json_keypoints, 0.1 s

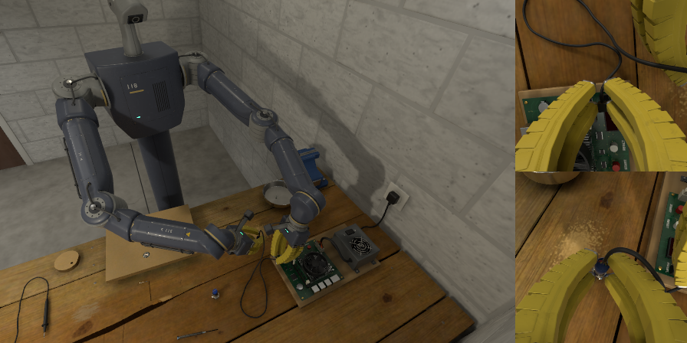R 697 82 44, -5 75 -66, 100 6 0, 11. L 805 87 56, 0 -35 -94, -97 21 -8, 8. Camera 1117 -295 871, -57 48 -67, 62 79 4
{"right": {"points": [702.7, -8.1, 123.0, 681.1, 81.0, 44.1, 711.9, 83.0, 43.9]}, "left": {"points": [805.0, 129.0, 168.3, 791.5, 90.3, 54.6, 819.0, 84.4, 56.9]}}

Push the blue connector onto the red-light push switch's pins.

{"right": {"points": [680.4, -6.5, 126.2, 665.4, 85.8, 45.1, 724.9, 75.5, 44.9]}, "left": {"points": [804.9, 129.2, 168.3, 795.4, 89.7, 55.0, 814.9, 85.5, 56.6]}}
